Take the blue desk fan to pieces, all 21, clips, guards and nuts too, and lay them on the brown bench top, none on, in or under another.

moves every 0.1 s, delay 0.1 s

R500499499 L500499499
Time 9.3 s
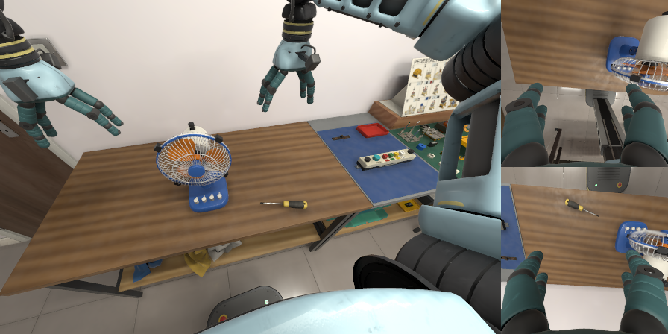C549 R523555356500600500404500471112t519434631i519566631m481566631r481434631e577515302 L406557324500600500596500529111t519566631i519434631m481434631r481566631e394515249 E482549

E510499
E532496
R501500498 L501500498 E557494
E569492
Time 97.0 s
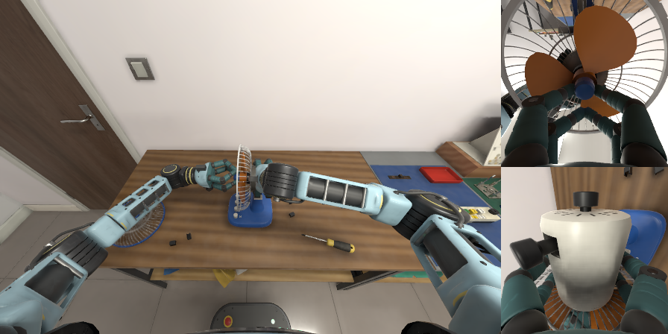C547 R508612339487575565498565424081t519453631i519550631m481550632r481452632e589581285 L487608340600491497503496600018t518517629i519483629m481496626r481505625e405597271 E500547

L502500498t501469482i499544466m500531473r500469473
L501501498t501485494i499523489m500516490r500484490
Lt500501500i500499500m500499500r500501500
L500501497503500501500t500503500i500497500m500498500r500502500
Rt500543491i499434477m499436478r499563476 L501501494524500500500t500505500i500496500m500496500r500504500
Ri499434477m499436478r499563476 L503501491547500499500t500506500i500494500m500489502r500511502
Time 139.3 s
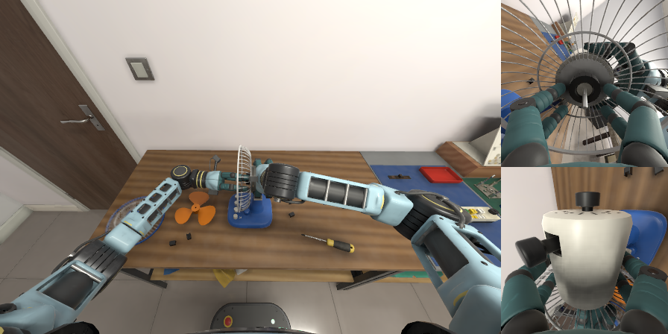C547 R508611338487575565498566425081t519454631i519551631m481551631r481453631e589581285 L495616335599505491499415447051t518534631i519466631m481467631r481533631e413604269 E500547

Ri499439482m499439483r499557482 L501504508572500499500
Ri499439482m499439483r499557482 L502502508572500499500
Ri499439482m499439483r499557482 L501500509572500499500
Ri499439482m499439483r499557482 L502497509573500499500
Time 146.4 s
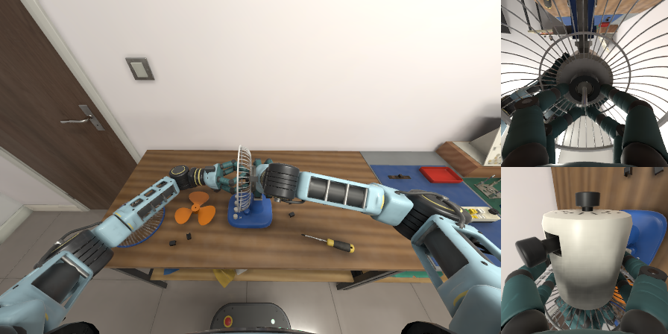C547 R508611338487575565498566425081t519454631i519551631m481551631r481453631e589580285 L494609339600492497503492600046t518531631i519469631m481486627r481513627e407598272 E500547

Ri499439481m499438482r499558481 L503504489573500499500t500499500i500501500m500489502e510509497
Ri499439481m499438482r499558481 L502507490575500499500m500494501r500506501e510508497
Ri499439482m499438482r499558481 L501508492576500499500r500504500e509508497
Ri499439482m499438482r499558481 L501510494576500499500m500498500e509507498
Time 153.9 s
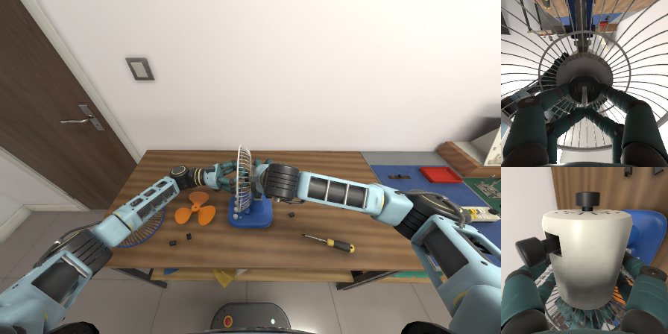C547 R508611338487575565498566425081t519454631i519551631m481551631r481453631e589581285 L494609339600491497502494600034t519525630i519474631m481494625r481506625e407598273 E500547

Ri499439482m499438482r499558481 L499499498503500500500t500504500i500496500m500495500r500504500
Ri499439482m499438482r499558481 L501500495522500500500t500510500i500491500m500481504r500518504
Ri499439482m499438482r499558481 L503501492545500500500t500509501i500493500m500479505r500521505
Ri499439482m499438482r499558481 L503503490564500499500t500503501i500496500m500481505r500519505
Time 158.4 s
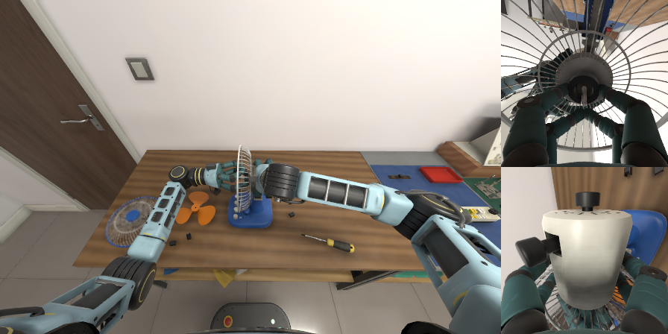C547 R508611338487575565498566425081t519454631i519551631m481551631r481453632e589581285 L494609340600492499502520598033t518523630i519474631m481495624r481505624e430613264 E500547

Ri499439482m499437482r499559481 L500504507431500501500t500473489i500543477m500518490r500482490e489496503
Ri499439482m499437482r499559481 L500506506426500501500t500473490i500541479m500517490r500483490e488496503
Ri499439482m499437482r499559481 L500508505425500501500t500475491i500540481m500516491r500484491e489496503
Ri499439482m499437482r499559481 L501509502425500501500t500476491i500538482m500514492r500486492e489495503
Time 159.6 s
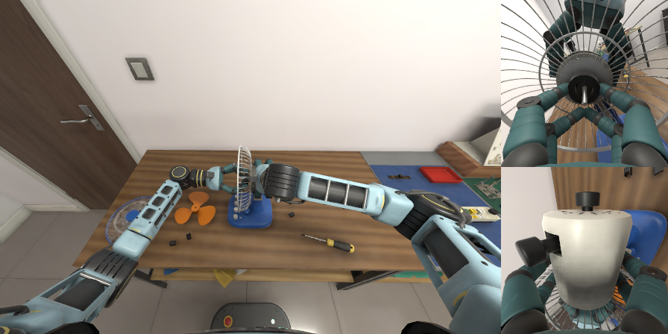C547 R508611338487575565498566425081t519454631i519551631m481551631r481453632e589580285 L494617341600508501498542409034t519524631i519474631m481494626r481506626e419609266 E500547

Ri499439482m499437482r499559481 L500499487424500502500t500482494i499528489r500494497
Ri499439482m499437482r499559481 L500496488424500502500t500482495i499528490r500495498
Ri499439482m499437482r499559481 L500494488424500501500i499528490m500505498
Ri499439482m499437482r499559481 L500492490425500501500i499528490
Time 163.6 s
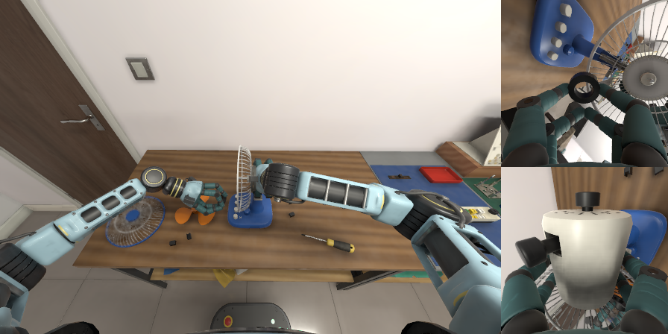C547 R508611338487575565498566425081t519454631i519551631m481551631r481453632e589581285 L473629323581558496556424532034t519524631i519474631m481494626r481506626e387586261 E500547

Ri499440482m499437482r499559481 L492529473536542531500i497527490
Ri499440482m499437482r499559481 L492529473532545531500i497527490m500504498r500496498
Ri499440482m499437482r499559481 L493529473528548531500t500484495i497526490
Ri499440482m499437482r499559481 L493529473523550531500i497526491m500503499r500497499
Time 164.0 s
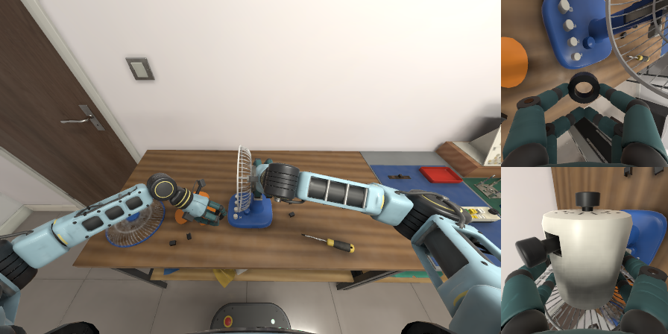C547 R508611338487575565498566425081t519454631i519551631m481551631r481453632e589581285 L469639314554584496579448469034t519524631i519474631m481494626r481506626e386583262 E500547

Ri499440482m499437482r499559481 L493530473518552531500t500484496i497526491e517506521
Ri499440482m499437482r499559481 L493530473514552531500i497526491e521508523
Ri499440482m499437482r499559481 L494530473509552530500i497525491e525509525
Ri499440482m499437482r499559481 L495532477505546527500t500485496i497524492m500502499r500498499
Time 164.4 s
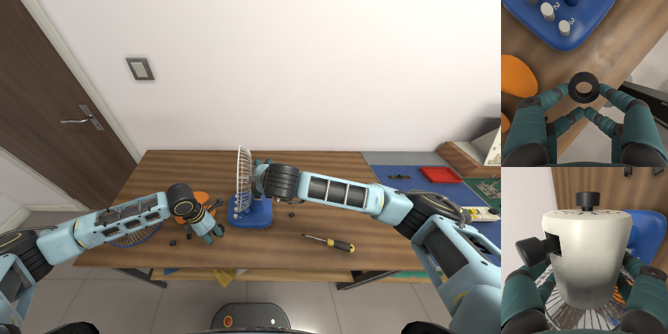C547 R508611338487575565498566425081t519454631i519551631m481551631r481453632e589581285 L466649306524597497562482423034t519524631i519474631m481493626r481506626e390585268 E500547

Ri499440482m499437482r499559481 L496535483502533520500t500486496i496523492m500501499r500499499
Ri499440482m499437482r499559481 L498533490500519512500t500487496i496521493m500499500r500501500
Ri499440482m499437482r499559481 L499525495i496521493
Ri499440482m499437482r499559481 L500515497i496521493
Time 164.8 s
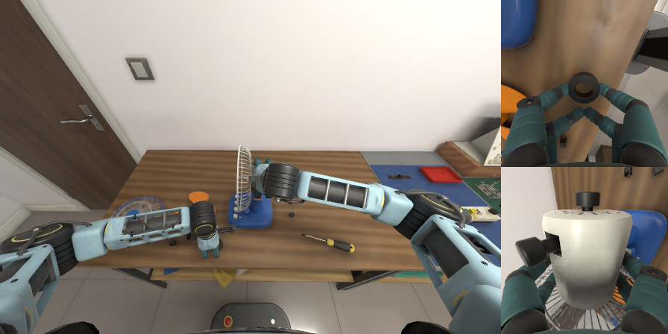C547 R508611338487575565498566425081t519454631i519551631m481551631r481453632e589580285 L463662299493600499518500402034t519524631i519474631m481493626r481507626e398589273 E500547

Ri499440482m499437482r499559481 Lt500486496i496524492m500503499r500498499
Ri499440482m499437482r499559481 L501502498500500500500t500485496i496525492m500504499r500496499
Ri499440482m499437482r499559481 Li496525491
Ri499440482m499437482r499559481 Li496525492r500497499
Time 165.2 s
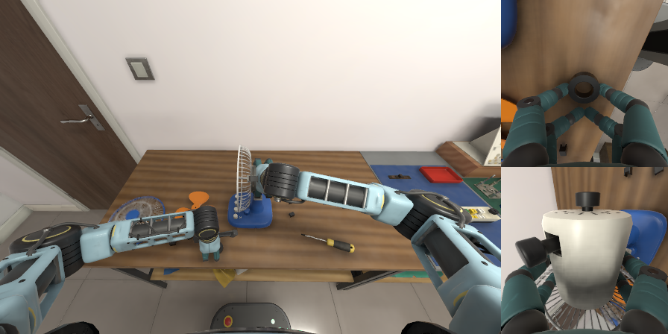C547 R508611338487575565498566425081t519454631i519551631m481551631r481453632e589580285 L463666298491600499516500401034t519524631i519474631m481493626r481507626e399591273 E500547

Ri499440482m499437482r499559481 Lt500486496i496523492m500501499r500499499
Ri499440482m499437482r499559481 Lt500489498i497518495
Ri499440482m499437482r499559481 Lt500496499i499507499m500501500r500499500
L501498499t500501500i500499500m500499500r500501500
Lt500503500i500497500m500497501r500503501
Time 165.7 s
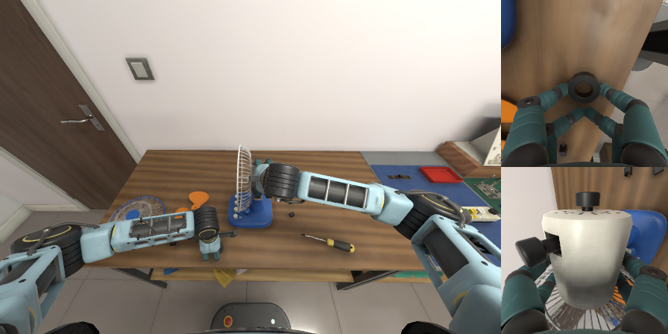C547 R508611338487575565498566425081t519454631i519551631m481551631r481453632e589580285 L463666298491600499516500401036t519525632i519473632m481493626r481507626e399591273 E500547

L501496499t500504500i500495500m500495501r500505501
L501485499t500513499i500487499m500478503r500521503
L501472500500499499500t500510500i500490500m500477504r500523504
L502458506500490492500t500505500i500497500m500480503r500520503
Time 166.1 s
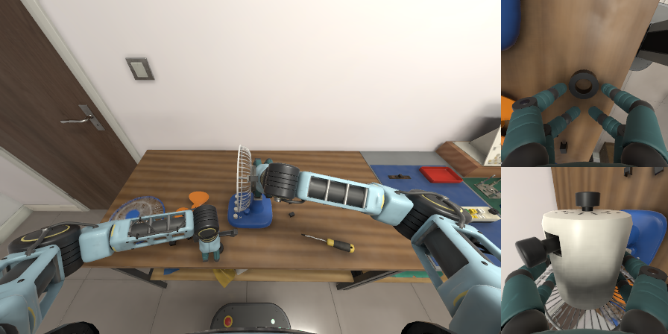C547 R508611338487575565498566425081t519454631i519551631m481551631r481453632e589580285 L463663298491600499516500401053t519534631i519465631m481481629r481518629e399590273 E500547

L505449512500480484500m500488502r500512502
L507443519498471477500
L508440522496466473500r500504500e473477485
L509440524493464470500m500498500r500502500e475477484
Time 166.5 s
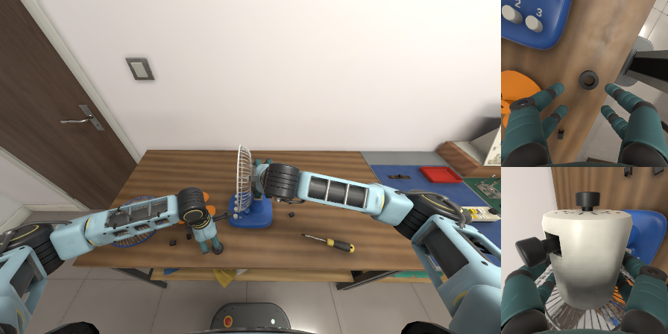C547 R508611338487575565498566425081t519454631i519551631m481551631r481453632e589580285 L465646303510599498537494407056t519536631i519464632m481466631r481534631e393585271 E500547

L510439525490464469500
L510439525487464469500
L510439525484465469500
L510439526480467469500
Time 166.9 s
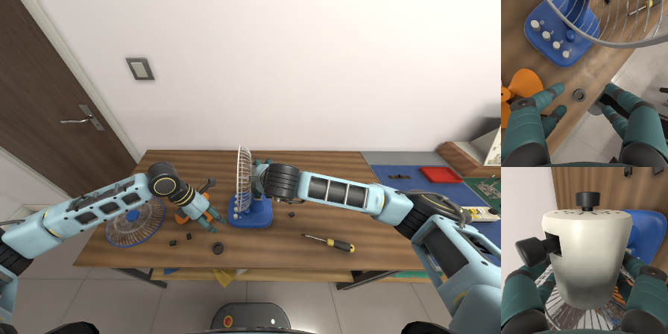C547 R508611338487575565498566425081t519454631i519551631m481551631r481453632e589580285 L469626311544590497564467431056t519536631i519464632m481465631r481535631e385578266 E500547

L510440526478469469500
L511441528477473470500
L513441530477477473500
L515442534479482477500
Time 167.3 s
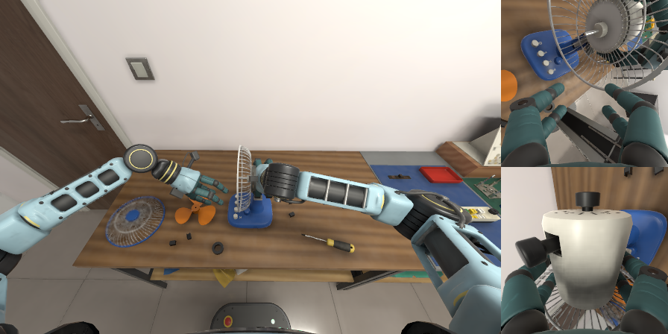C547 R508611338487575565498566425081t519454631i519551631m481551631r481453632e589580285 L473607320572569497565431467055t519536631i519464632m481465631r481535631e383576264 E500547

L518444538482486481500
L520446542486489485500
L521448542489492488500
L516462531493495492500
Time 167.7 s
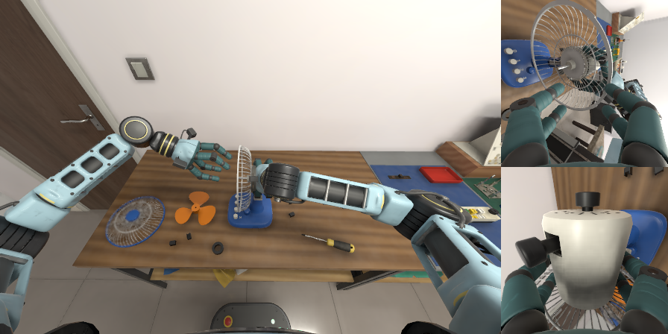C547 R508611338487575565498566425081t519454631i519551631m481551631r481453632e589580285 L478588333585552497552415493055t519536631i519464632m481465631r481535631e389577271 E500547

L510478516496497495500
hold
hold
hold
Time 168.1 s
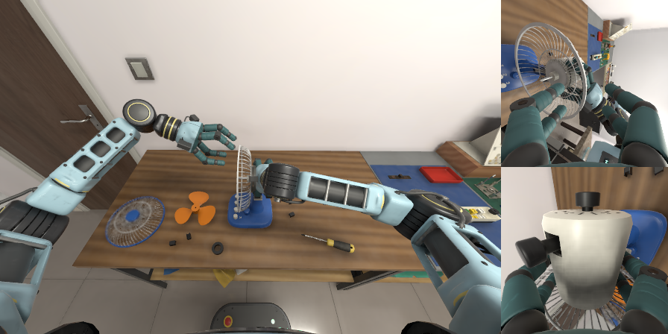C547 R508611338487575565498566425081t519454631i519551631m481551631r481453632e589580285 L481580339588547497547412499055t519536631i519464632m481465631r481535631e394576278 E500547

hold
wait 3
L511505499t500489500i500511500m500511500r500489500e504498505
L521510499t500488500i500512500m500512500r500488500e509502508
Ri499440482m499436482r499559481 L528513499t500488500i500512500m500512500r500489500
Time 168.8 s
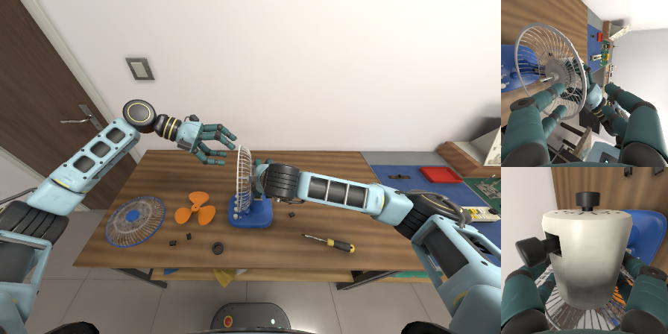C547 R508611338487575565498566425081t519454631i519551631m481551631r481453632e589580285 L482581339588547498547412499051t519534632i519466632m481466631r481533631e394576278 E500547

Ri499440482m499436482r499559481 L528513498t500489497i500517496m500516496r500484496
L523510498t500497500i500504500m500503500r500497500
Ri499440482m499436481r499559481 L516507498
Ri499439482m499436481r499559481 L509504498t500502501i500496501
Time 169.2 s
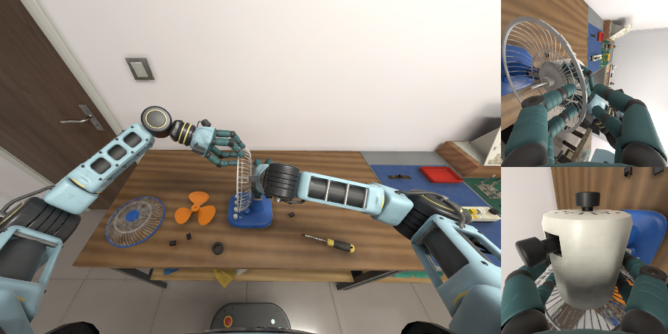C547 R508611338487575565498566425081t519454631i519551631m481551632r481453632e589580285 L490585339588547497547412499021t519520630i519482630m481482630r481518630e398578281 E500547

Ri499439482m499436481r499559481 Lt500501500
Ri499439482m499436481r499559481
Ri499439481m499436480r499560480
Ri499439481m499436480r499560480
Ri499439481m499436480r499560480
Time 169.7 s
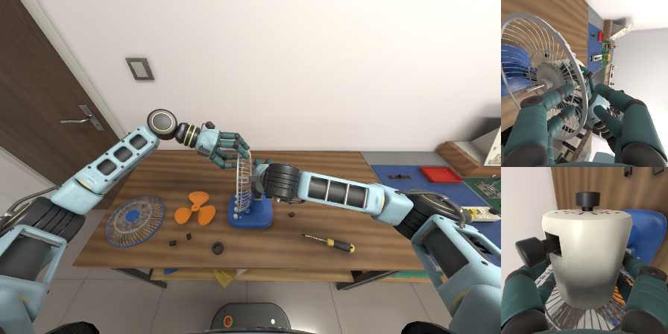C547 R508611338487575565498566425081t519454631i519551631m481551632r481453632e589580285 L492586339588547498547412499028t519522631i519478631m481478631r481522631e399578281 E500547

Ri499439482m499436481r499559481 Lt500495500i500505500m500506500r500495500
Ri499439482m499436481r499559481
Ri499439482m499436481r499559481 Lt500495500i500505500r500495500
Ri499439482m499436481r499560481 Lt500495500i500505500m500506500r500495500
Ri499439481m499436480r499560480 Lt500495500i500505500m500506500r500495500
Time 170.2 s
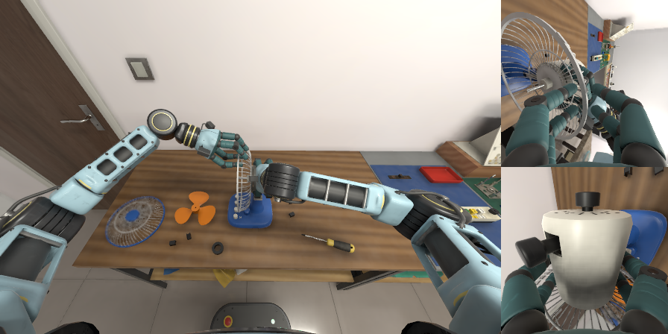C547 R508611338487575565498566425081t519454631i519551631m481551632r481453632e589580285 L492586339588547498547412499018t519517631i519483631m481483631r481517631e399578281 E500547

Ri499439481m499436480r499560480 Lt500495500i500505500m500506500r500495500
Rt500539492i499439481m499435480r499560480 Lt500495500i500505500m500506500r500495500
Lt500495500i500505500m500506500r500495500
Lt500495500i500505500m500506500r500495500
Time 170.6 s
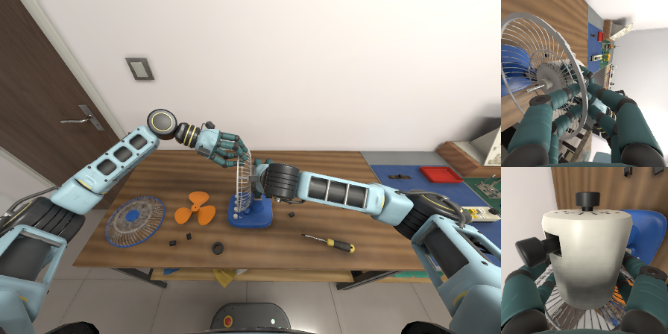C547 R508611338487575565498566425081t519454631i519551631m481551632r481453632e589580285 L492586339588547498547412499006t519510631i519489631m481490632r481511631e399578281 E500547

Lt500495500i500505500m500500499r500495500
Rt500538493i499439482m499436481r499560481 L500499498t500498500i500501500m500502499
Ri499440482m499436481r499559481 L498498498t500486492i500522487m500524486r500479488
L497499498t500474481i500540468m500542467r500463469
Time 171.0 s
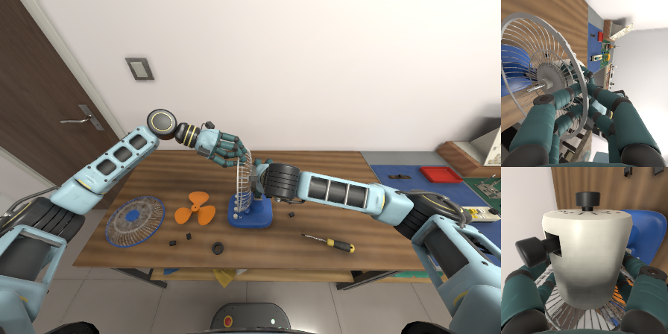C547 R508611338487575565498566425081t519454631i519551631m481551632r481453632e589580285 L492586339588547498547412499000t519507631i519491632m481491632r481507631e399578281 E500547

Ri499439482m499436481r499560481 L495498499t500472479i500542463m500543462r500461465
Ri499439481m499436480r499560480 L494498499
Ri499439481m499436480r499560480 L492497499t500471477i500543458m500545456r500459460
Rt500539493i499439481m499435481r499560480 L491497499t499468474i500545452m500547450r500457454
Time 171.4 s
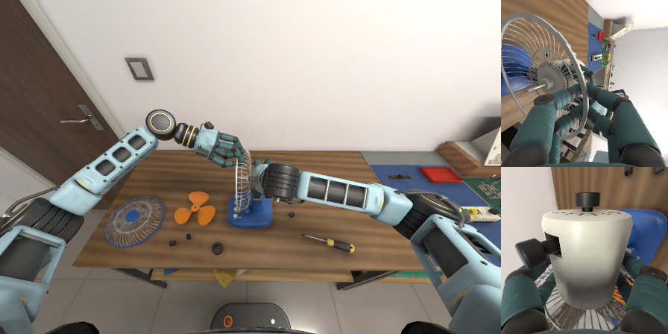C547 R507611338487575565498566425081t519454631i519551631m481551632r481453632e589580285 L491587339588547497547412499000t519504630i519493630m481494631r481505630e398578281 E500547

L489498499
L488498499
Ri499438481m499435480r499560480 L490498498t500469474
Rt499539492i499438480m499435479r499561479 L492497498t500473479i500542460m500543459r500460462
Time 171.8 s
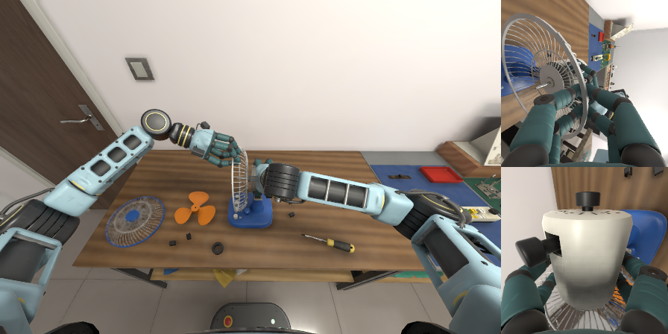C547 R508611338487575565498566425081t519454631i519551631m481551632r481453632e589580285 L488587339588547498547412499000t519504629i519493631m481494631r481505630e397578280 E500547

L491497498t500476484i500539467m500540466r500464469
L491497498t499473480i500542460m500543459r500461463
Ri499438481m499435480r499560480 Lt499471477i500545454m500546453r500458457
Lt499469475i500546451m500547449r500457454
